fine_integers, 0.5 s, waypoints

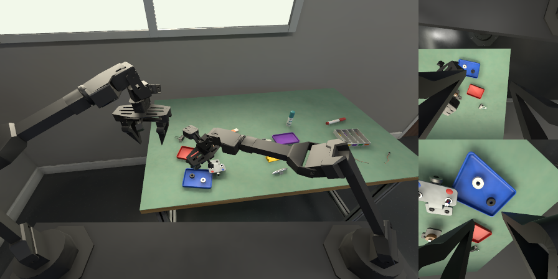R 388 44 96, 19 31 -93, -73 68 7, 42. L 300 171 315, -4 -6 -100, 13 99 -7, 66. Camera -124 0 712, 73 0 -68, 0 -100 0
38761,4383,9621,-11150,25927,3008,4202,29967,17125,31532,-2105,-30978,1038,6600

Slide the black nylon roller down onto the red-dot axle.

39307,6155,6120,-11903,25159,3366,4201,29959,17125,31536,-2106,-30975,1041,6600
